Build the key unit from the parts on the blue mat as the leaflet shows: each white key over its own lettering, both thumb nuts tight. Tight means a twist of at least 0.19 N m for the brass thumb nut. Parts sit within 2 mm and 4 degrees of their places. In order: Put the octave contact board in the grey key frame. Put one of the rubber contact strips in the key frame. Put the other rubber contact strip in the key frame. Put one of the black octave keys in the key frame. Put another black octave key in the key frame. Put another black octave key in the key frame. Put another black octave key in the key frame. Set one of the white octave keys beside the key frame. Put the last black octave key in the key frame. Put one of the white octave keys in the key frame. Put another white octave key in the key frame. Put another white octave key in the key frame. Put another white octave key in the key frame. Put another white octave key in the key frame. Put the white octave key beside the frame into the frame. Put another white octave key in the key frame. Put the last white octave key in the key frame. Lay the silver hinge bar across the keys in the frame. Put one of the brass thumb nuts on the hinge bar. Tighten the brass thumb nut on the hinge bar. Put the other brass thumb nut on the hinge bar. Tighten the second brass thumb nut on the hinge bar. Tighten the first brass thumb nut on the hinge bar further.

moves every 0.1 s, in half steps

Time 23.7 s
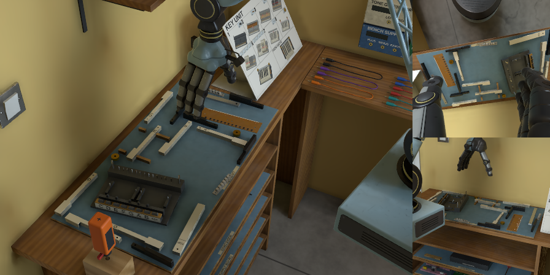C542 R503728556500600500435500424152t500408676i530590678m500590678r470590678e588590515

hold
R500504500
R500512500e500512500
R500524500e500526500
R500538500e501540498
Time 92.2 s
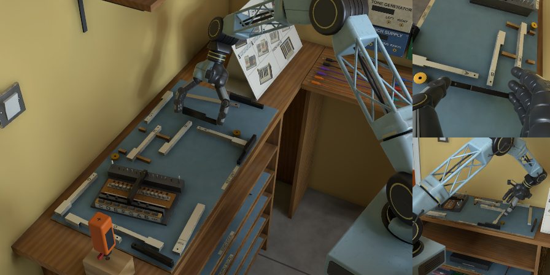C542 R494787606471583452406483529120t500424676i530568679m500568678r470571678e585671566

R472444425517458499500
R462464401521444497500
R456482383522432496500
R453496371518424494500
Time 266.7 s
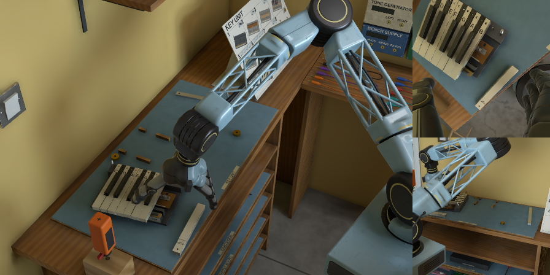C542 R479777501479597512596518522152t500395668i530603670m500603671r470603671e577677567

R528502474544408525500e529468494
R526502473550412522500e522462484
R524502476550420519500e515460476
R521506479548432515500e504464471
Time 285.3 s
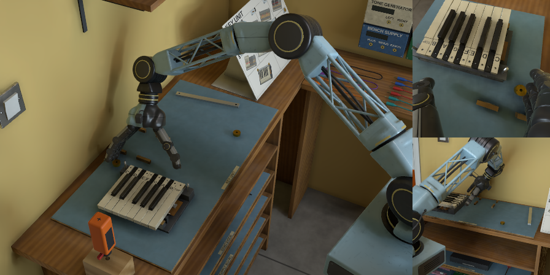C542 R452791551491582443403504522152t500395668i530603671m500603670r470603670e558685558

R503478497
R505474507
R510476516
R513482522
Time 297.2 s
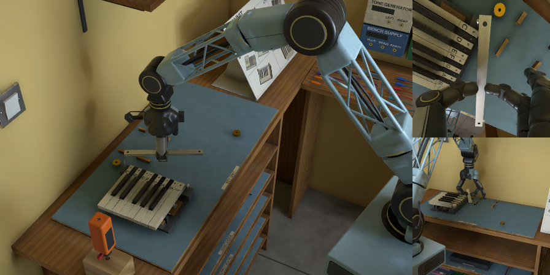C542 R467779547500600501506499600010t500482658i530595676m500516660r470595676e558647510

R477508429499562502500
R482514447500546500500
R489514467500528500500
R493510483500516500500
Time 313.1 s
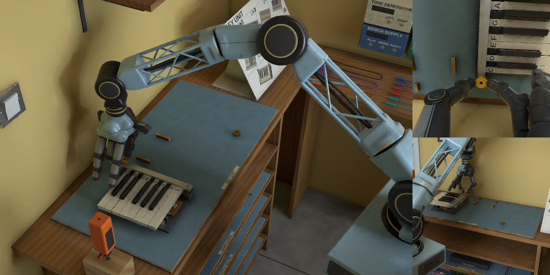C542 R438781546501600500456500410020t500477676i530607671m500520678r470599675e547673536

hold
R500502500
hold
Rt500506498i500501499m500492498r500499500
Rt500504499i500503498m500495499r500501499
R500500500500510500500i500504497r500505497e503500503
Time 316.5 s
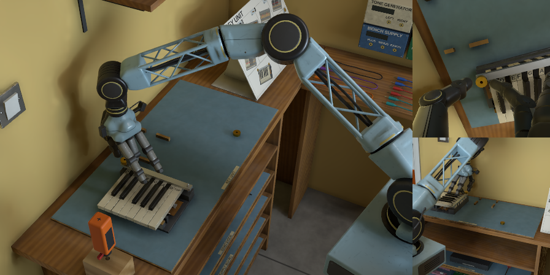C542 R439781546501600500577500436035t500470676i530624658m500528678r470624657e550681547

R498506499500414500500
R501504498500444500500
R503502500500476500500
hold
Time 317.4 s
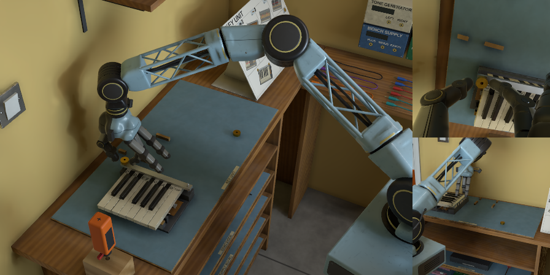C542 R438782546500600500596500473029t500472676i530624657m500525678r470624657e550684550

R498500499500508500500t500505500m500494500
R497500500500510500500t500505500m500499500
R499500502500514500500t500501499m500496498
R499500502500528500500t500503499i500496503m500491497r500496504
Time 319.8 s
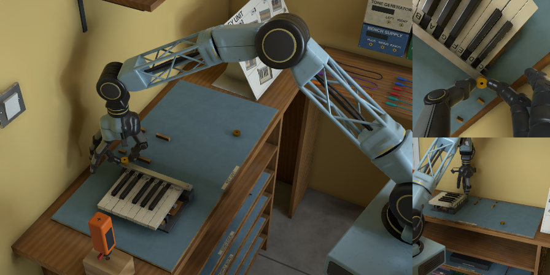C542 R439782546500600500402500480019t500479675i530595676m500521678r470594676e545669528

R502498501500494500500t500503499m500493498
R502496501500484500500t500501500m500499500
R500494500500454500500t500499500m500501500
R500492500500426500500
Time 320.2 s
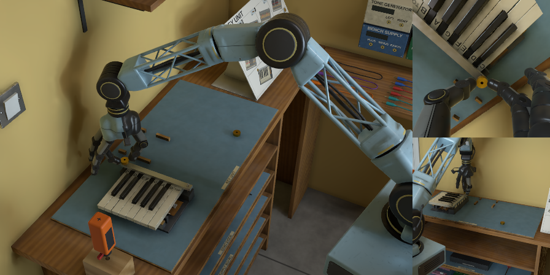C542 R439782547500600500404500472021t500478675i530595676m500523679r470594676e546670529

R498492499500410500500t500499500m500500499e510514535
R498496499500406500500t500498500m500500499
R500500500500406500500t500495500i500504498m500504500r500504498
R498502499500406500500t500494500i500515492m500505500r500514493
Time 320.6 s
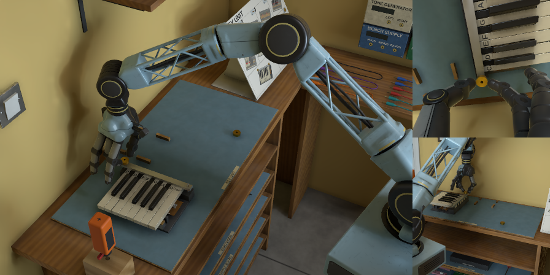C542 R439781547500600500445500417024t500476675i530596676m500524678r470595676e548672536

R497500497500408500500t500494501i500520489r500522487
R498500499500408500500i500519488r500520488
R500502500501408498500i500514490
R500500500501408498500i500510492r500508494
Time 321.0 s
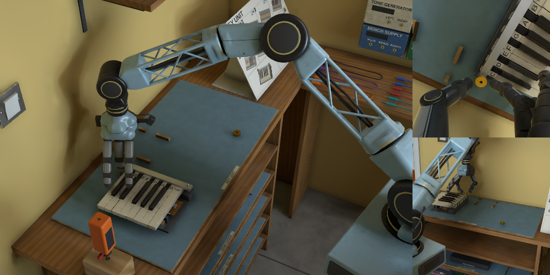C542 R439781546500600500506500400034t500471676i530617663m500528678r470617663e548676540

R498500499500408500500r500507495
R498500499500408500500i500504497e506524529
R500504500500408500500r500503497
R500504500500408500500i500501499r500501499
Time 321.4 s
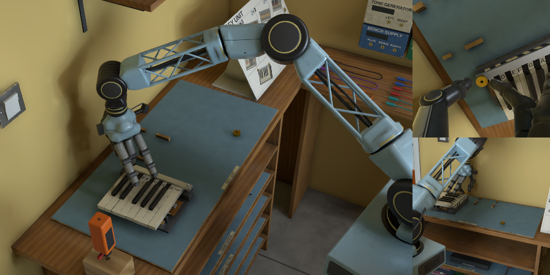C542 R438781546500600500565500424034t500470676i530624657m500528678r470624658e550680546

R500506500500406500500
R500506500500412500500
R500504500500444500500
R500502500500478500500
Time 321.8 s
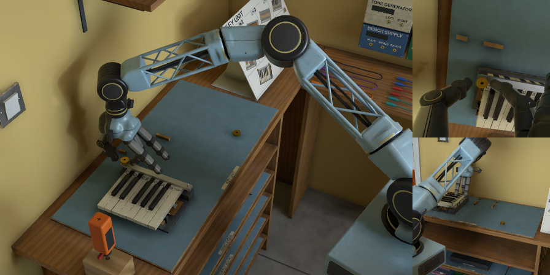C542 R438782546501600500596500471034t500470676i530624657m500528678r470625657e550684550

hold
hold
hold
Rt500504500m500496500
R501500498500502500500t500505500m500495500
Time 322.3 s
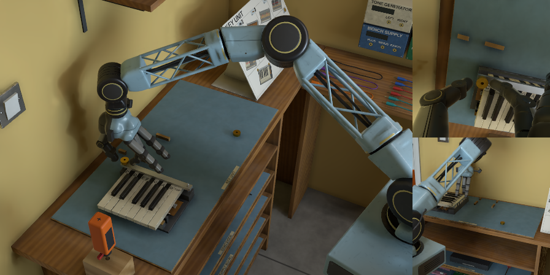C542 R438782546500600500596500473034t500471676i530624657m500528678r470625657e550684550

R501500498500504500500t500505500m500495500
R500500500500508500500t500505500m500495500
R500500500500512500500t500505500m500499500
R502500501500516500500t500502499i500499501m500495498r500498501
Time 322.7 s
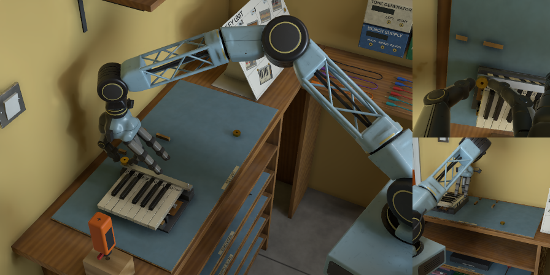C542 R438782546500600500595500468023t500477676i530624657m500523679r470625657e550684549

R502498501500528500500t500503498i500493506m500491497r500493506
R502498501500544500500t500505498m500488496r500493506
R500498500500564500500t500506498i500492506r500492506e498490490
R500500500500582500500t500506498i500492506m500489496r500492506
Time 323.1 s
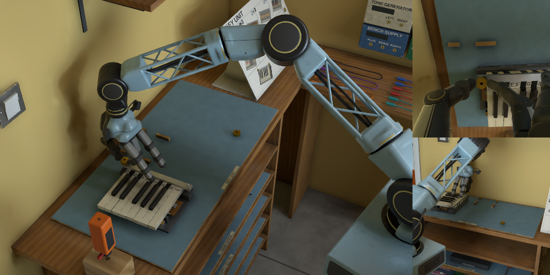C542 R439782546501600500581500442020t500478675i530618663m500521678r470617663e550682548

R500498503500592500500t500506498i500492506r500492506
R500498503500596500500i500492505r500492505
R500498503500598500500i500492505r500492505
R502498501500598500500i500492505r500492505
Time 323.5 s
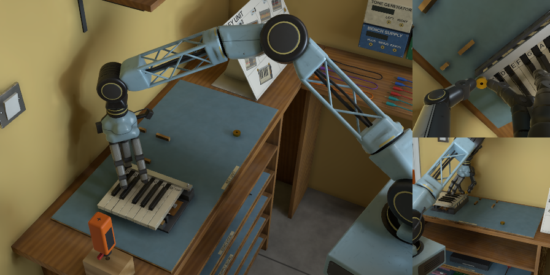C542 R439782546501600500529500404019t500478675i530608670m500521678r470607670e549678543

R502498501500598500500i500492505r500492505
R503498503500598500500i500492504r500492504
R503498503500598500500e497482476
R503498500500596500500i500496502r500495502
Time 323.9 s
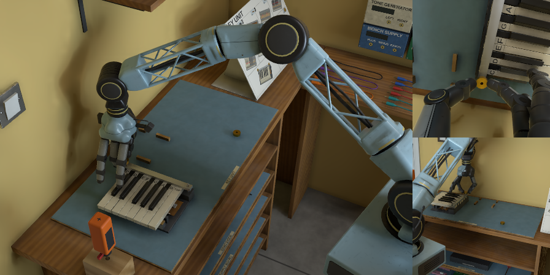C542 R439782546500600500461500408019t500479675i530598675m500521678r470598675e547674537

R502498501500596500500i500496502r500496502
R502498501500598500500i500497501
R503498500500598500500
R503498500500594500500
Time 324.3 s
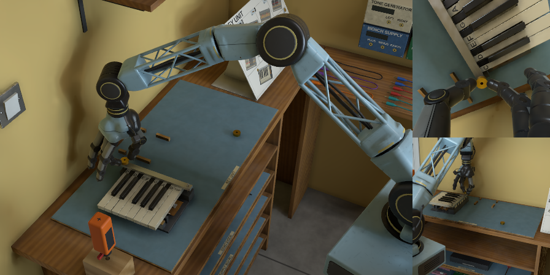C542 R439782546500600500412500453019t500479675i530594676m500521678r470594676e546671531

R503498500500564500500
hold
hold
hold
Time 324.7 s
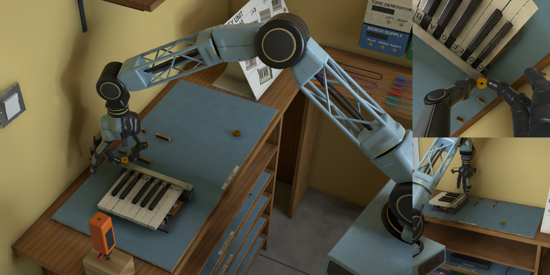C542 R439782546500600500402500480019t500479675i530595676m500521678r470594677e545669528

R500498503500494500500t500503499m500493498
R500496503500482500500t500501500m500499500
R500494503500454500500t500499500m500501500
R499490502502426501500
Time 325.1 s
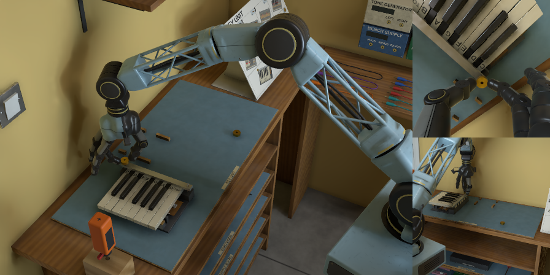C542 R439782547500600500406500466021t500478675i530595676m500523678r470594677e545670529

R500494500502410501500t500499500m500500499e512512535
R500498497500406500500t500498500m500501500
R500500500500406500500t500495500m500504500
R497500500500406500500t500494500i500514493m500505500r500515492
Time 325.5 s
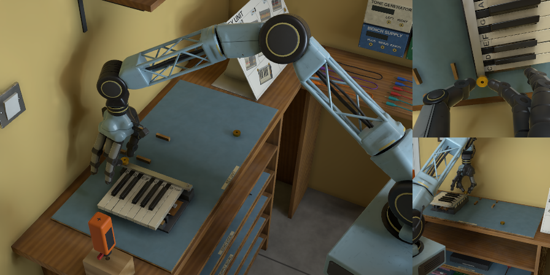C542 R439781547500600500445500417025t500476675i530595676m500524678r470594677e548673536

R498500496500408500500t500494500i500517491r500519489
R498502499501408498500t500496501i500517490m500502500r500520488
R500502497501408498500i500516489r500516489
R498500499500408500500i500514490r500512491
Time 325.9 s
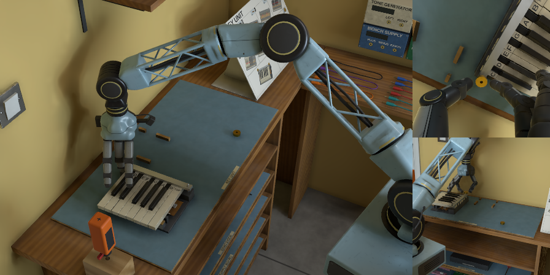C542 R438781546500600500506500400034t500471676i530614665m500528678r470616664e548676541

R500500500500408500500t500499500i500510492r500508493
R500502500500406500500
R501504498500406500500i500502498e505526531
R501504498500408500500i500504497
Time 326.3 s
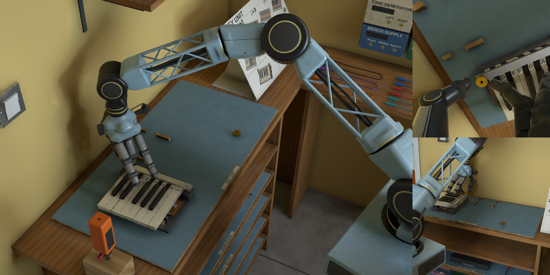C542 R438781546500600500566500425034t500470676i530622660m500528678r470624657e550680546

R500506500501408498500
R498504499500414500500i500502498
R498504499500444500500
R502502501500478500500
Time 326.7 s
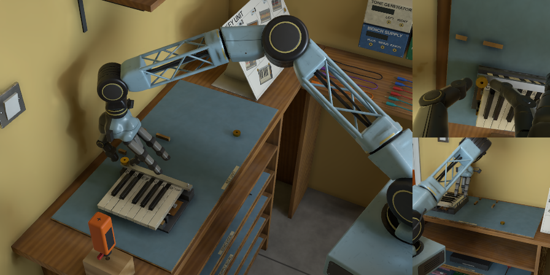C542 R438782546501600500596500471035t500470676i530625657m500528678r470624657e550684550

hold
hold
hold
R500500500t500503500m500497500
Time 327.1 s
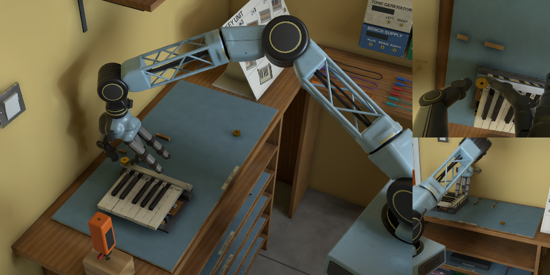C542 R438782546501600500596500472034t500470676i530625657m500528678r470624657e550684550

R498500499498502499500t500505500m500496500
R500500500498504499500m500496500
R499500502498508499500t500505500m500496500
R499500502500512500500t500505500m500496500
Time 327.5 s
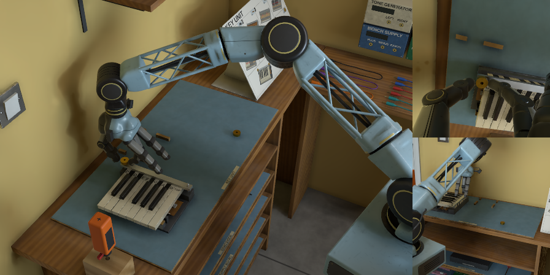C542 R438782546501600500595499469025t500475676i530625657m500524678r470624657e550685550

R499500502500516500500m500501500
R500500500500528500500t500501500i500499501m500497499
R502498501502544501500t500502499i500495504m500493498r500496504
R502498501502564501500t500505498i500493506m500488496r500493506
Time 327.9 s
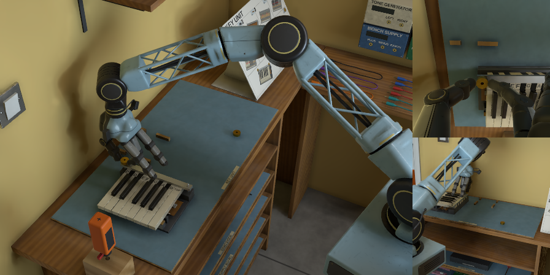C542 R438782546501600500588499452022t500477676i530623658m500523678r470624658e549683548

R502498501500582500500i500493506r500493506e499484486
R500500500500592500500t500506498i500492506m500488496r500492506
R500498503500596500500i500492506m500489497r500492506
R502498501500598500500i500492506r500492506
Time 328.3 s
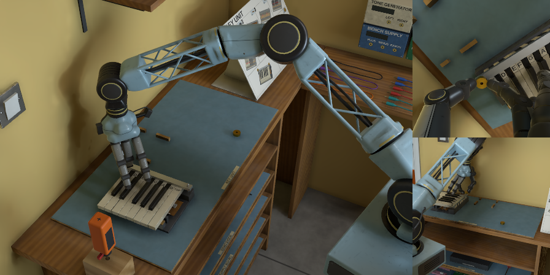C542 R438782546501600500537499407019t500479675i530613666m500521678r470613666e549679544

R502500501500598500500i500492505r500492505
R503498503500598500500i500492505r500492505
R502498501500598500500i500493504r500492505
R503498503500598500500i500493504r500492505
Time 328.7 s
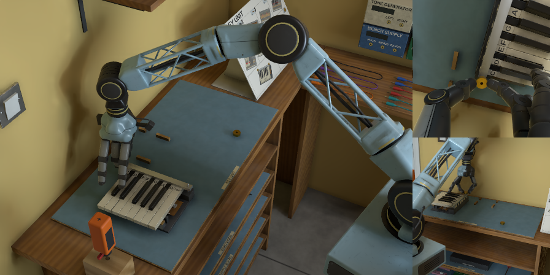C542 R439782546500600499469499405019t500479675i530604672m500521678r470604672e548675538

R503498503500596500500e497484476
R503500500500596500500
R503500500500598500500i500497501r500499500
R503498500500598500500
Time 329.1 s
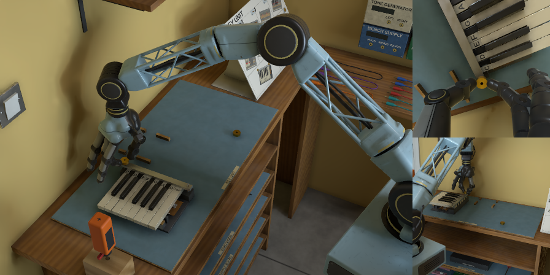C542 R439782546500600499416500446019t500479675i530599675m500521678r470599675e546671533

R503498500500594500500i500497501r500499500
R502498501500564500500i500496501r500497501
hold
Rr500497501
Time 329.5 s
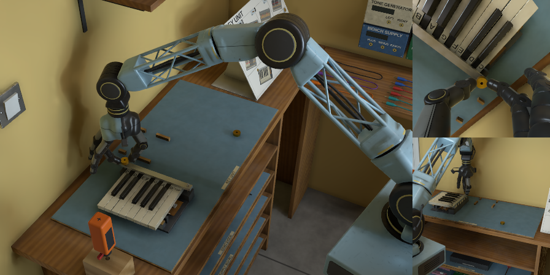C542 R439782546500600499402500480019t500479675i530594676m500521678r470596676e545669528

hold
hold
R502498501500494500500t500503499m500494498
R502498501500484500500t500501500m500499500r500501500
R502494501500456500500t500499500m500501500
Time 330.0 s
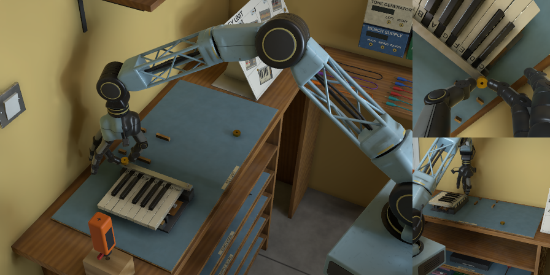C542 R439782546500600500403500477020t500479675i530594676m500522678r470595676e545670529

R499490502500426500500
R497492500500408500500t500498500m500500499
R498498499500406500500t500498500m500500499e508516533
R500502497500408500500t500495500i500502499m500504500r500502499
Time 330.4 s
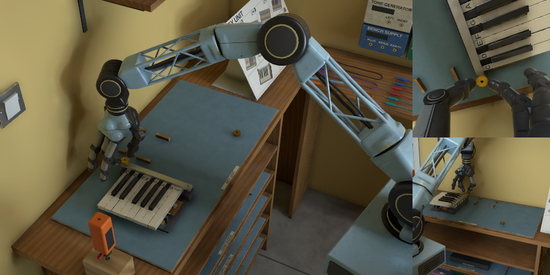C542 R439781547500600499432500427023t500477675i530594676m500523678r470596676e547672534

R500502497500408500500t500494500i500516492m500505500r500515492
R500500497500406500500t500494500i500520489r500517490
R498500499500406500500m500502500r500516490
R500500500500408500500i500516489r500514490
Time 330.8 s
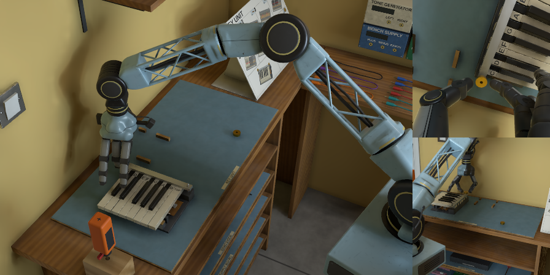C542 R439781546500600499491499400033t500471675i530612667m500528678r470612667e548675539

R498500499500408500500r500512491e506522529
R500500497500408500500i500509493r500508493
R500502500500408500500r500504496
R500504500500408500500r500503497
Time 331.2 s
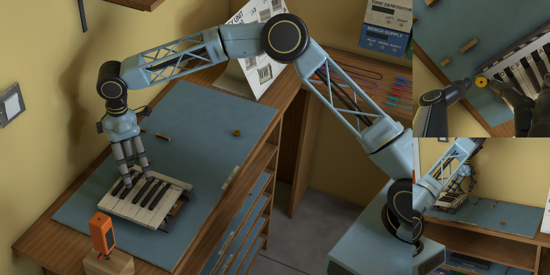C542 R439781546501600499545499411034t500470675i530623658m500528678r470622660e549679545

R501504498500408500500i500501499
R500508500500408500500
R498506499500414500500r500505496e503526524
R498504499500442500500
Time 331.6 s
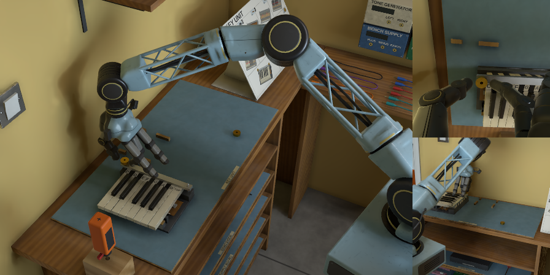C542 R439782546501600500593499463034t500470675i530623658m500528678r470623659e550684549

Ri500502498r500502498
hold
hold
hold
Rt500502501i500502498m500497500
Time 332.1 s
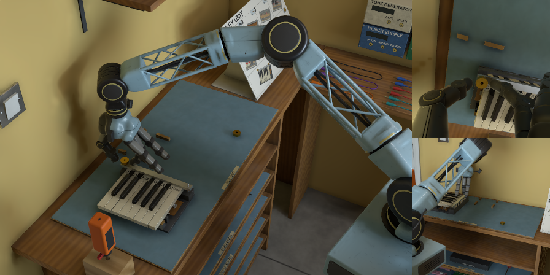C542 R438783546501600500596499473034t500470675i530623659m500528678r470624657e550685550

R500500500500502500500t500505500m500496500
R500500500500504500500t500509500m500496500
R500500500500508500500t500504500m500496500
R502498501500512500500t500504500m500496500
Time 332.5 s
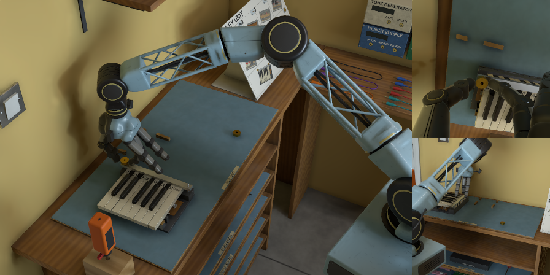C542 R438783546501600500595499470024t500476675i530622659m500524678r470624657e550685550

R502498501500516500500t500500501m500495500
R502498501500528500500t500501500m500498499
R500498500500544500500t500504499i500500499m500494498r500497503
R500500500502564501500t500507497i500496503m500490496r500493506
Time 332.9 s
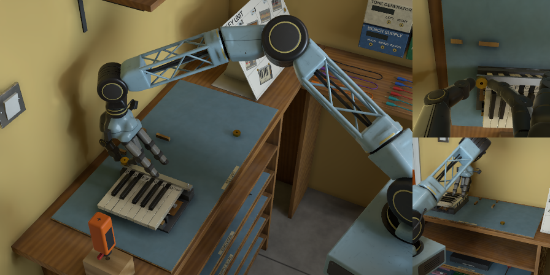C542 R439782546501600500588499452022t500477676i530621660m500522678r470624657e550683549

R502500501502582501500i500493506m500489496r500493506
R502500501500592500500t500507498i500493505m500488496r500492506
R500498503499596502500i500495504r500492506e497484482
R500498503500598500500i500496503r500492506
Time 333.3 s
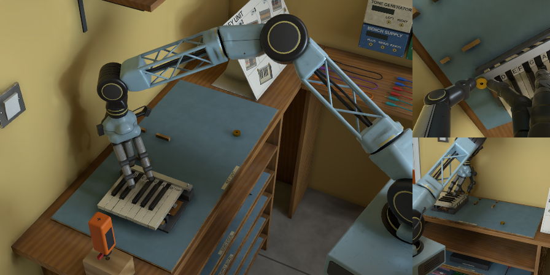C542 R439782546500600500545500411019t500478675i530611668m500521677r470615665e549679544

R503498503500598500500i500494504r500492505
R502498501500598500500t500506498i500497502r500492505
R503498503499598502500r500493504
R502498501500598500500i500499501r500492504
